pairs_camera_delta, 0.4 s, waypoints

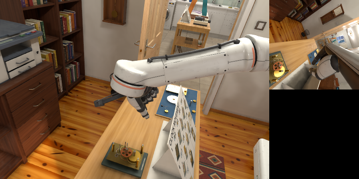R 40 84 718, 33 73 60, -11 -60 79, 5, tips 22 48 176, 22 85 178, 9 63 103, -14 57 91, -31 56 82. Base. Camera 1537, 10 -84 -54

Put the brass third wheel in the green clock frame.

position x=+72 y=-49 z=+1 rotation rx=-2.2 ry=+18.1 rz=+21.5 grip=-1 thumb thumb_x=+0 thumb_y=+0 thumb_z=+0 index index_x=+0 index_y=+0 index_z=+0 middle middle_x=+0 middle_y=+0 middle_z=+3 ring ring_x=+0 ring_y=+0 ring_z=+2 little little_x=+1 little_y=-1 little_z=+3 | base forward=+0 left=+0 turn_left=+0.0
